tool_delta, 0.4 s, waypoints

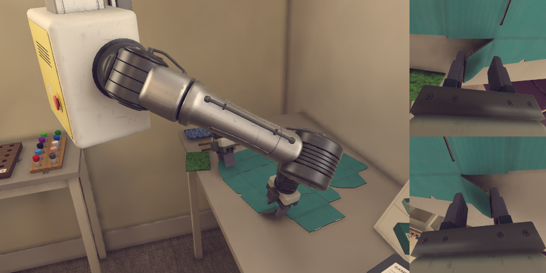R 189 724 954, -15 94 30, 42 34 -84, 40. L 45 723 1241, 15 94 -31, 42 -34 -84, 40. Base. Camera 1565, -3 44 90, 100 6 0

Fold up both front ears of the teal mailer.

R500432493500500500499 L500567494500500500499 B500500500
